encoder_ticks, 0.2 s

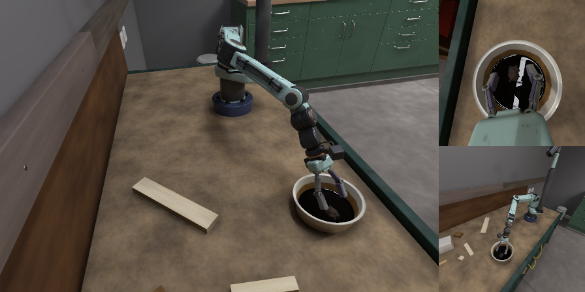R joints -27 82 65 63 37 0 119, 356 504 795, 24 57 -79, 92 -39 0, 56. Camera 868 547 1293, -65 -47 -60, -56 83 -4
1745,2984,2793,2760,2469,2052,3405,56

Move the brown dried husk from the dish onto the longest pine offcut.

1759,2951,2808,2790,2491,2060,3420,56
